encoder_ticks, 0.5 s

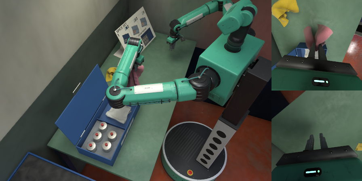R joints 92 49 -110 111 -96 72 -117, 528 -236 997, -1 0 -100, 1 100 0, 20. L joints 81 47 -80 113 -94 96 -13, 532 205 1105, 0 0 -100, -98 -21 0, 11. Torso joints 761. Base. Camera -140 946 2135, 41 -46 -78, -75 -66 -1
3091,2607,798,3313,959,2869,716,20,2974,2585,1136,3334,975,3136,1904,11,761,0,0,2048

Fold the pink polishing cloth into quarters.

3091,2607,798,3312,960,2870,716,20,2969,2685,1147,3361,986,3130,1601,9,761,0,0,2048
